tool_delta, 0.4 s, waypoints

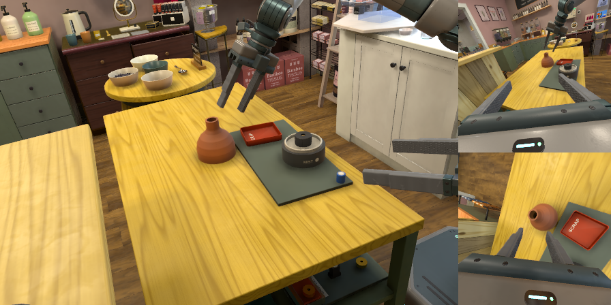R -38 402 941, -51 85 -10, 72 49 48, 63. L 236 369 546, -76 23 61, 64 9 76, 128. Camera 568, -6 51 86, 99 12 0

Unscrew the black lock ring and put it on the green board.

R466524478483500602500 L500500500
